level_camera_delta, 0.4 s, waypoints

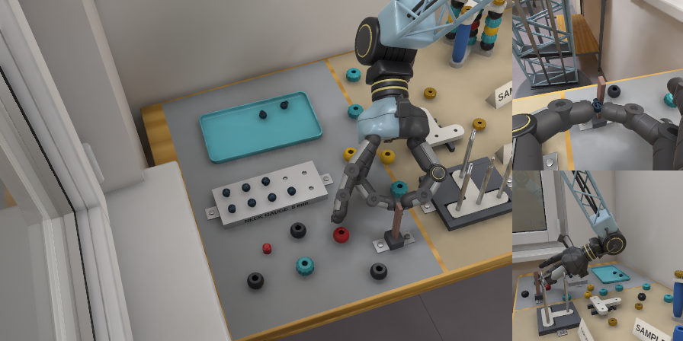R 161 859 593, 0 45 -89, -100 0 0, 7, tips 0 -17 158, 30 94 176, 0 14 161, -30 95 176. Base. Camera 1715, -6 78 62, 100 8 0

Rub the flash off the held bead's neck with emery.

R500478501500500500493t500509495i500500500m500485492r500500500 B500500500
